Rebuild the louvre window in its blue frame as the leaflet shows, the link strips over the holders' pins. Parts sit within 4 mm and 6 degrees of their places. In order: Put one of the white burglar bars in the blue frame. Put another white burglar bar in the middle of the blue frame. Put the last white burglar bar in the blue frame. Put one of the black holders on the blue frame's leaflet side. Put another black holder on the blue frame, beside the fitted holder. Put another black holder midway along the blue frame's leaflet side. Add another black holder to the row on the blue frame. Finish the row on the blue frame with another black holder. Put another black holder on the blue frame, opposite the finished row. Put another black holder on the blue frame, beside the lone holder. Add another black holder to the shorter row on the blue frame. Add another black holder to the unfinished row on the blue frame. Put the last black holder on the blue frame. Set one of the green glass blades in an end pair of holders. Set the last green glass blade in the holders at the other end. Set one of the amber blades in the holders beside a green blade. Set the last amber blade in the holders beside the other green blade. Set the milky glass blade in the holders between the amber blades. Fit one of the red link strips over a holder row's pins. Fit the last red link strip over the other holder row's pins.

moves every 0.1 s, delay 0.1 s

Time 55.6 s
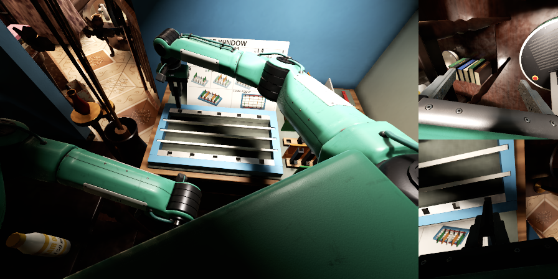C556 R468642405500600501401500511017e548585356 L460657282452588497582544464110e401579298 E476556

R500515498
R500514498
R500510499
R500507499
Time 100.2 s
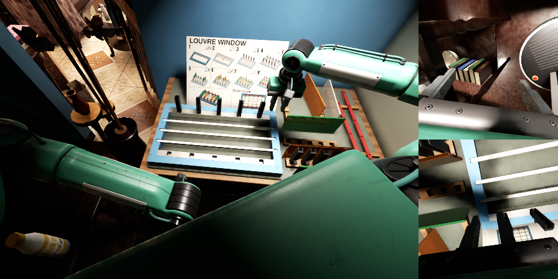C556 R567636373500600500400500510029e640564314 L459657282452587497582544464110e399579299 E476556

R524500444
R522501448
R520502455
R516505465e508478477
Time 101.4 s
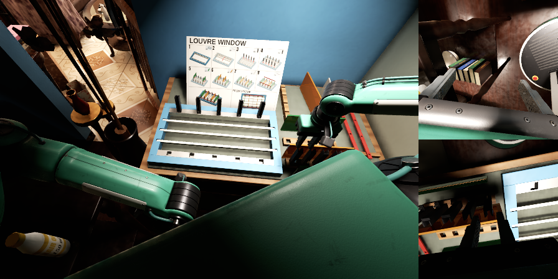C556 R581641341500600500400500510029e649544295 L459657282452587497582544464110e399579299 E476556

R499513500
R500519500
R500523499
R500523498
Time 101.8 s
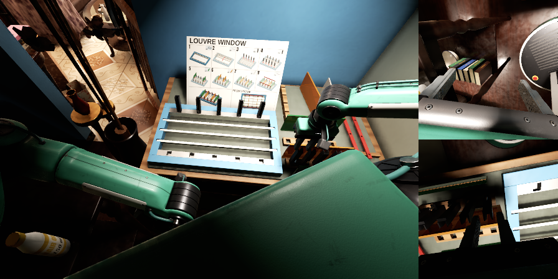C556 R581648342500600499400500510029e648548298 L459657282452587497582544464110e399579299 E476556

R499520499500500500500
R499515499
R499510498
R500504498
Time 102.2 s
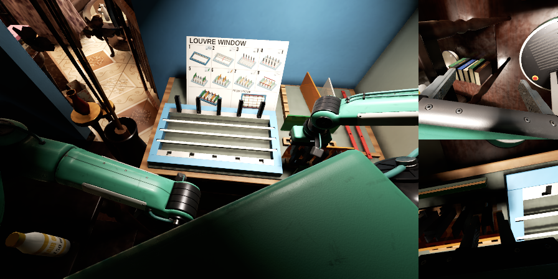C556 R581657342500600499400500510029e647552301 L459657282452587497582544464110e399579299 E476556

hold
hold
R499499499500500500471
hold
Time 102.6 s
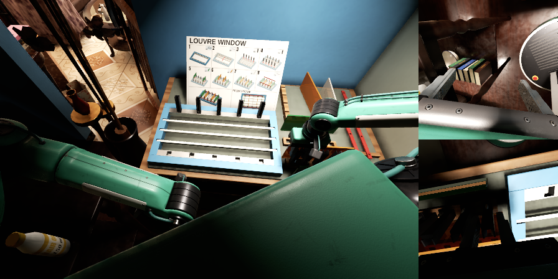C556 R581657342500600499400500510021e647552301 L459657282452587497582544464110e399579299 E476556

hold
hold
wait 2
R500491499
R499482499
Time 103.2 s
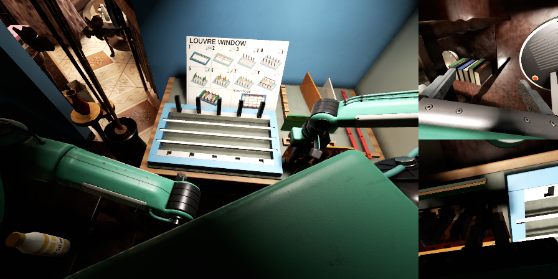C556 R581656342500600499400500510017e647551300 L459657282452587497582544464110e399579299 E476556

R496471498
R490465497
R477466495
R463472493
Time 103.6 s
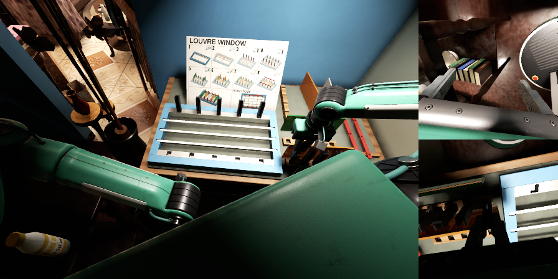C556 R576643341500600499400500510017e648548299 L459657282452587497582544464110e399579299 E476556

R452481492
R445490492
R442495492
R442497492e465546545
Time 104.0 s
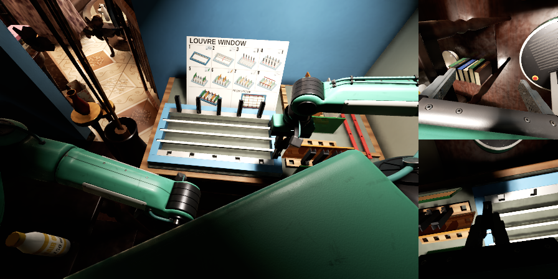C556 R553637338500600499400500510017e640565313 L459657282452587497582544464110e399579299 E476556

R442497493e457542546
R441497495
R441498497
R441497499
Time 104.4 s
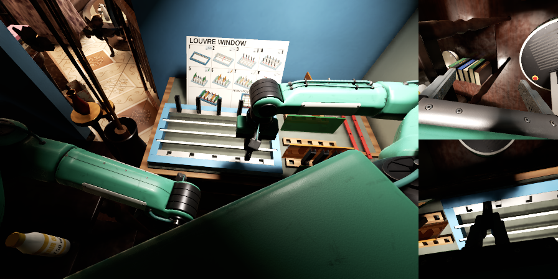C556 R528637336500600499400501510017e620583332 L460657282452587497582544464110e400579299 E476556

R442497502
R442498504
R442498506
R443497509
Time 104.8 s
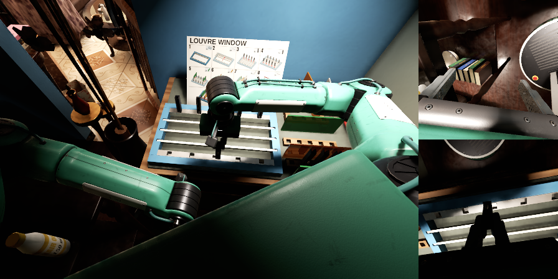C556 R502636338501600499400501510017e593594345 L460657282452587497582544464110e400579299 E476556

R443497512501500501500
R444497513
R445499513
R448502512
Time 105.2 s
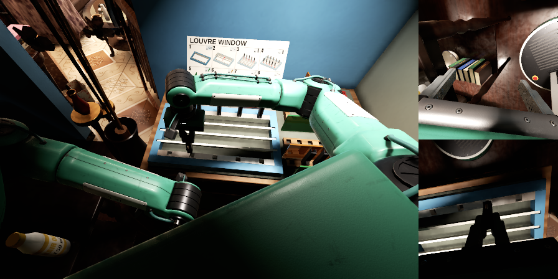C556 R477636345500600499400501510017e568596351 L460657282452587497582544464110e400579299 E476556

R457507510
R467510508
R481512505
R493512502
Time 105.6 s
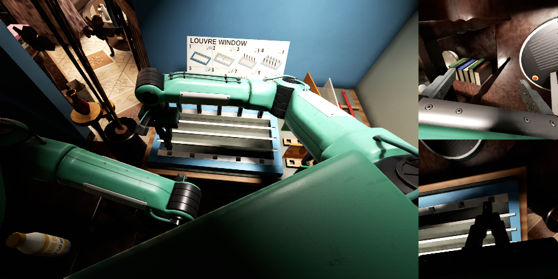C556 R463640348500600499400500510017e555597351 L460657282452588497582544464110e401579299 E476556

hold
R501502499
hold
hold
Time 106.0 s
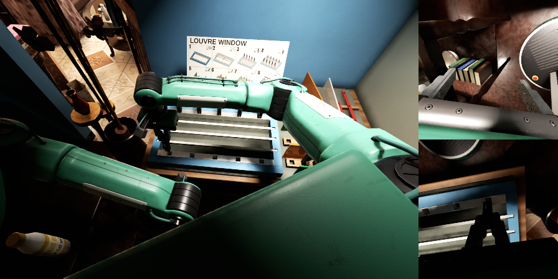C556 R462642349500600500400500510017e554598350 L460657282452588497582544464110e400579299 E476556

hold
hold
hold
R501499499
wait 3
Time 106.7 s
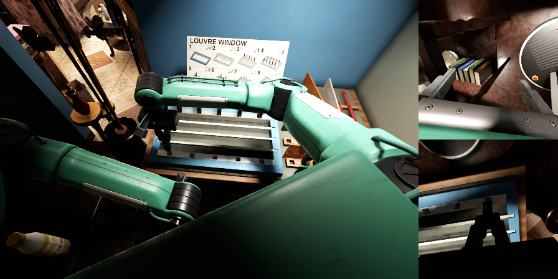C556 R462642349500600500400500510017e555598350 L460657282452588497582544464110e400579299 E476556

R500508499
R499515499
R499515499
R500510499500500500500
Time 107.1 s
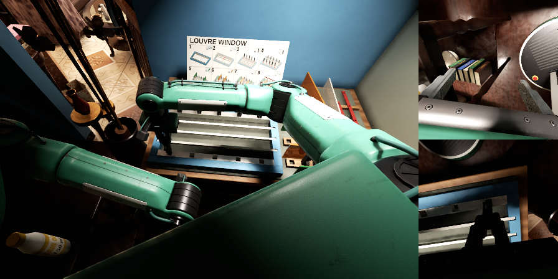C556 R462648349500600500400500510017e555600349 L460657282452588497582544464110e400579299 E476556

R500508499
R500506499
R500503499
hold
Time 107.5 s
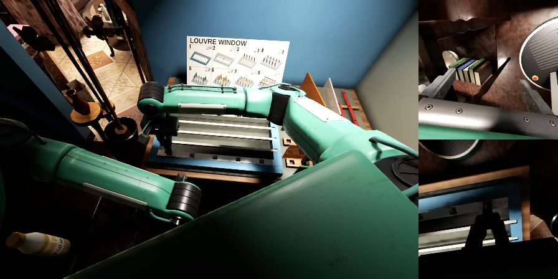C556 R462650349500600499400500510017e555602349 L460657282452588497582544464110e400579299 E476556

hold
R500503499
R500507499
R500507499
R500506499
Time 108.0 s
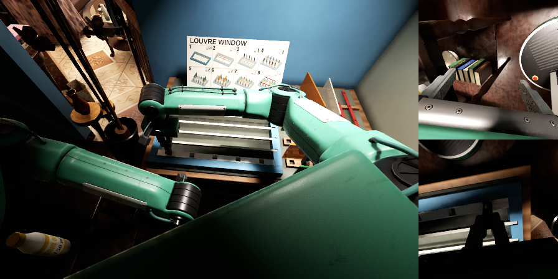C556 R462652349500600499400500510017e555603348 L460657282452588497582544464110e400579299 E476556

hold
R500501499500500500512
R500499499
hold
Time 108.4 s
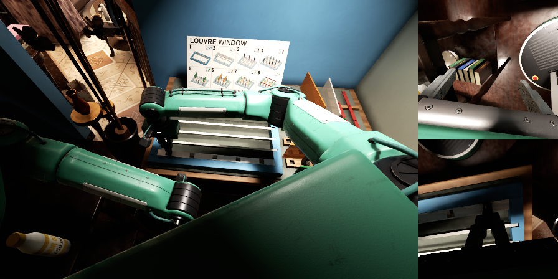C556 R462654349500600499400500510029e555603348 L460657282452588497582544464110e400579299 E476556

hold
hold
hold
R501490499
R501481499
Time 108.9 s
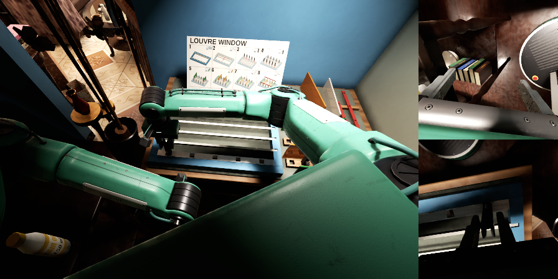C556 R462651349500600499400500510029e555602348 L460657282452588497582544464110e400579299 E476556

R500473499
R502470498
R512473498
R524479498
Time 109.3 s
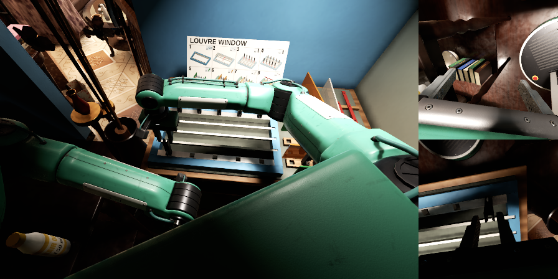C556 R465641349500600499400500510029e557598351 L460657282452588497582544464110e401579299 E476556

R540486496
R553492495
R560496495
R562498495
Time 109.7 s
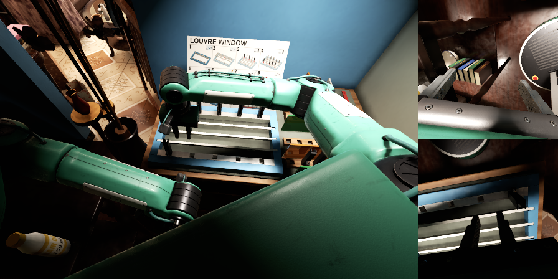C556 R486637347500600499400500510029e577596349 L460657282452588497582544464110e400579299 E476556

R561499495
R561500495
R561500495500500499500
R561499495
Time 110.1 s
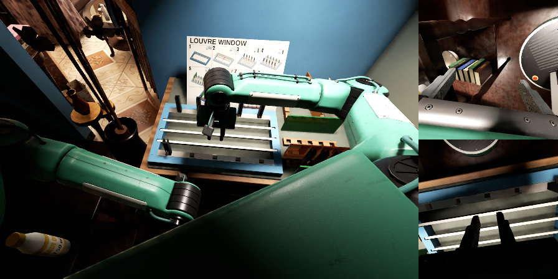C556 R513637346500600500400500510029e605590340 L460657282452587497582544464110e400579299 E476556

R561499495
R561499494
R560499494
R560499495
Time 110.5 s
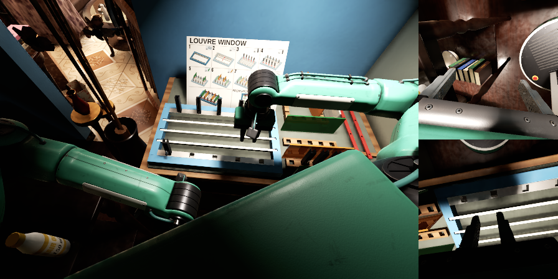C556 R540637344500600500400500510029e630576324 L460657282452587497582544464110e400579299 E476556

R560499495
R560499495
R560499495
R560499495
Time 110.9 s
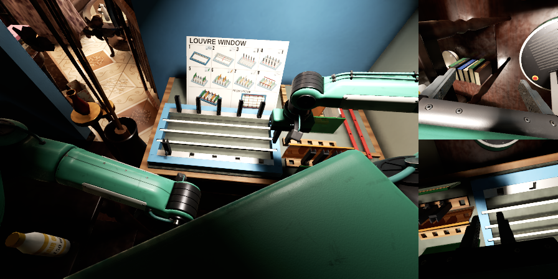C556 R567637342500600500400500510029e646554304 L459657282452587497582544464110e399579299 E476556

R556500495e514458459
R549502496
R538504497
R527506497
